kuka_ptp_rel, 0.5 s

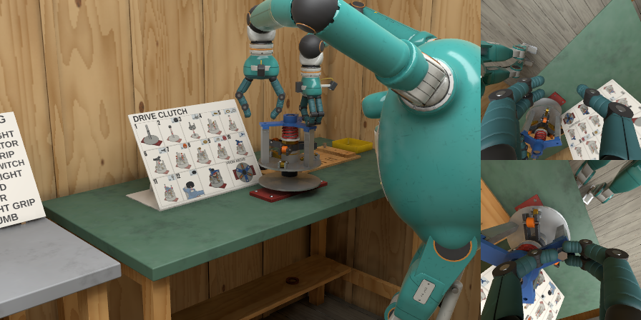R joints 115 50 -92 115 108 -74 -47, 369 -60 228, 0 -1 -100, -66 75 0, 7, tips 0 -13 129, 12 10 131, -12 12 131. L joints 128 78 -105 112 -63 81 71, 408 239 316, 1 0 -100, 95 33 1, 50, tips 0 34 145, 12 -33 147, -12 -33 146. Torso joints 480. Base. Camera -166 1655 604, 39 -88 -26, -91 -41 -1

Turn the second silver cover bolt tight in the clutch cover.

R: PTP_REL {A1 5.51, A2 -0.40, A3 -6.68, A4 0.48, A5 3.11, A6 4.93, A7 60.77}
R: GRIP(0.0)
L: PTP_REL {A1 -0.05, A2 -0.12, A3 -0.02, A4 -0.06, A5 0.01, A6 -0.03, A7 0.03}
L: GRIP(50.0)
